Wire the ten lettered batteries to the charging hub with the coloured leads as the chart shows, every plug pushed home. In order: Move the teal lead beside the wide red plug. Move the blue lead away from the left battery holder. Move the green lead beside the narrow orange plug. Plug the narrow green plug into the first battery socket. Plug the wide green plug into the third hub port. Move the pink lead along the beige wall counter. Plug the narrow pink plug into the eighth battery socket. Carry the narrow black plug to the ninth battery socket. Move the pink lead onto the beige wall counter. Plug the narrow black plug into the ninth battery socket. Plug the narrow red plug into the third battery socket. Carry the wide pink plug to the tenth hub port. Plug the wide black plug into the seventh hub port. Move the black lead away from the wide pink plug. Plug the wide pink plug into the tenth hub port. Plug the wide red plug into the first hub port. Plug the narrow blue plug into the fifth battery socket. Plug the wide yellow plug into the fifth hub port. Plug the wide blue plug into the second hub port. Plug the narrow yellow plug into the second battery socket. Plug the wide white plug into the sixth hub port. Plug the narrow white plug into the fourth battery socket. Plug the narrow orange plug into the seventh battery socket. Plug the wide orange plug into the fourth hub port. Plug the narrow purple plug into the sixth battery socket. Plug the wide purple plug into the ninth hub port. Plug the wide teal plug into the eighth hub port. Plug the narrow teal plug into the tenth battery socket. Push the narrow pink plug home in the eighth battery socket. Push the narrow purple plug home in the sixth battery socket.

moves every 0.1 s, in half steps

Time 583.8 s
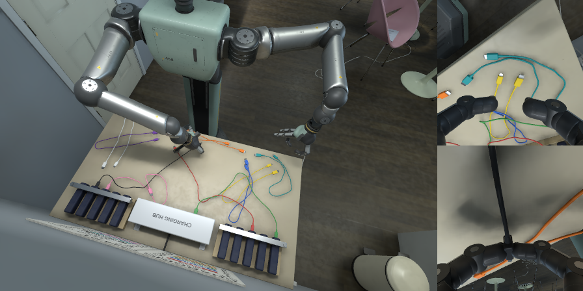C562 R490736376531590530441494580003t500488629i523602628m500509630r477605627e403636371 L600710359480597486558500419024t500522629i523398629m500480630r477399631e619620440

R524484516
R528486518
R531488519
R529492519
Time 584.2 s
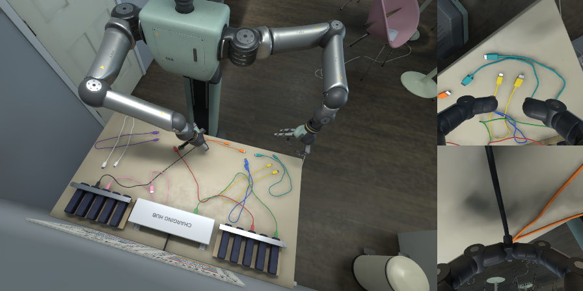C562 R496734379531590530441493580003t500488629i523602628m500509630r477605627e407635370 L600710359480597486558500419024t500522629i523398629m500480630r477399631e619620440

R526498516
R522500514
R518498513
R511498508
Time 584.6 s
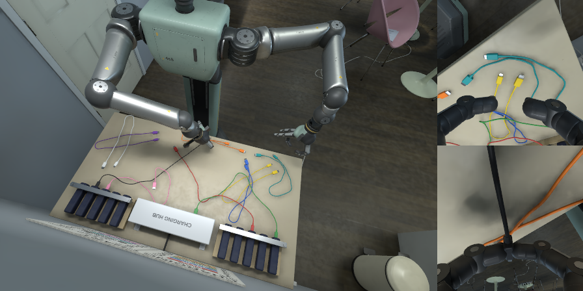C562 R502733382530590530441493580003t500488629i523602628m500509630r477605627e411636370 L600710359480597486558500419024t500522629i523398629m500480630r477399631e619620440

hold
hold
hold
R504500490
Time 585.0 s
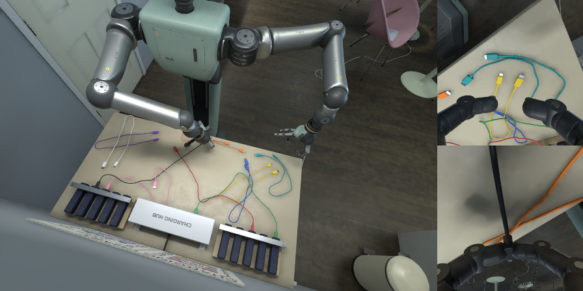C562 R502733382531590530441493580003t500488629i523602628m500509630r477605627e412637370 L600710359480597486558500419024t500522629i523398629m500480630r477399631e619620440

R512504478498504498500
R517508470496508497500
R515512466496510497500
R515516468496510497500
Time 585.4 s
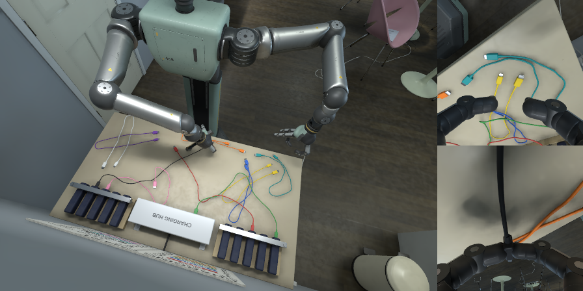C562 R506735376533590527445495583003t500488629i523602628m500509630r477605627e414638370 L600710359480597486558500419024t500522629i523398629m500480630r477399631e619620440

R515518470496510497500
R512520478496508497500
R509522483496506499500
R503518492
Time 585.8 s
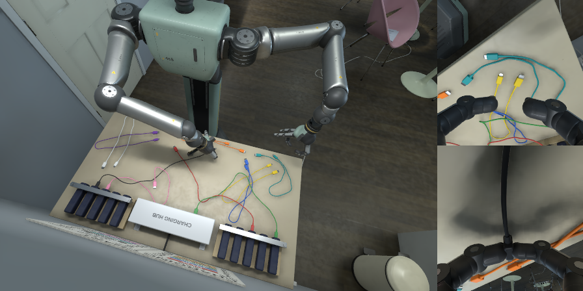C562 R508740370536591523450498586003t500488629i523602628m500509630r477605627e417642370 L600710359480597486558500419024t500522629i523398629m500480630r477399631e619620440

R500512500498502500500
hold
hold
hold
